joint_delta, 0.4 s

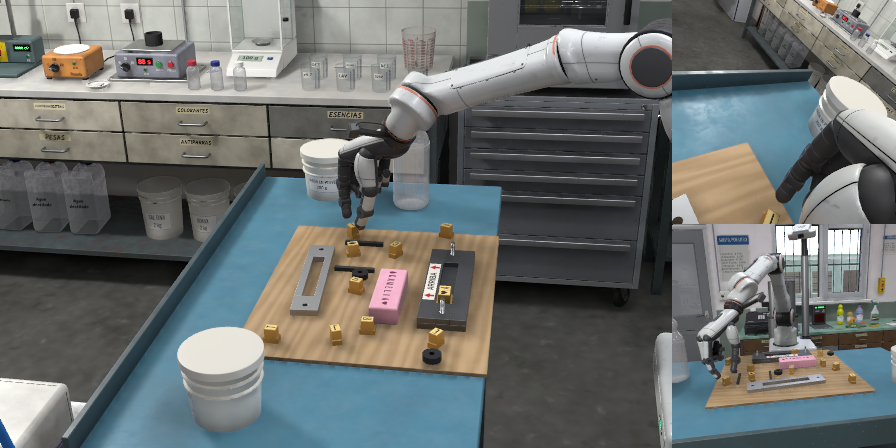R joints 18 24 88 -31 38 40, 743 -240 56, 13 11 -99, 64 -77 0, 18, tips 21 39 177, 22 94 178, 9 61 105, -14 57 94, -30 55 84. Torso joints 436. Base. Camera 359 1329 795, 23 -87 -43, -97 -24 -4

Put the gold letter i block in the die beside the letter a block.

R500512508496479522489t500507500i501489500m500500500r500500500l500500500 B500500500
